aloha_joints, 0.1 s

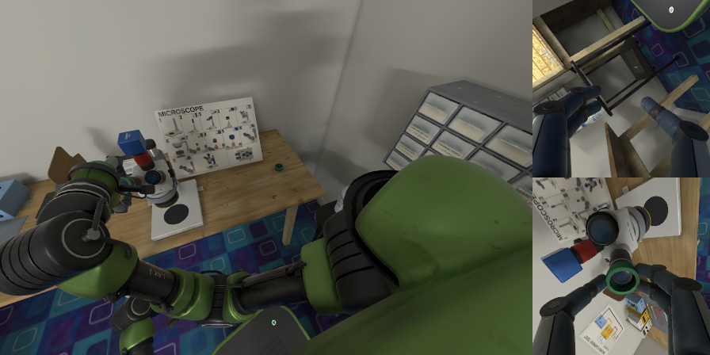R joints -55 38 125 -72 -90 -148, 517 60 1076, 73 -6 -68, -60 42 -68, 32, tips 0 -25 144, 12 25 146, -12 25 146. L joints -4 -14 114 37 -90 -133, 320 21 642, -43 -81 -40, 67 1 -75, 51, tips 0 34 146, 12 -33 147, -12 -33 147. Torso joints 395. Base. Camera 96 -46 1401, 55 -40 -73, -59 -81 0
[-0.072, -0.246, 1.985, 0.647, -1.564, -2.328, 0.40, 0.000, 0.034, 0.146, 0.012, -0.033, 0.147, -0.012, -0.033, 0.147, -0.954, 0.661, 2.183, -1.265, -1.567, -2.588, 0.26, 0.000, -0.025, 0.144, 0.012, 0.025, 0.146, -0.012, 0.025, 0.146, 0.395, 0.000, 0.000, 0.000]

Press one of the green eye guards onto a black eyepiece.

[-0.072, -0.245, 1.983, 0.647, -1.564, -2.328, 0.40, 0.000, 0.035, 0.145, 0.012, -0.034, 0.147, -0.012, -0.033, 0.147, -0.939, 0.651, 2.177, -1.252, -1.559, -2.574, 0.14, 0.000, 0.005, 0.132, 0.012, -0.002, 0.136, -0.012, -0.002, 0.135, 0.395, 0.000, 0.000, 0.000]
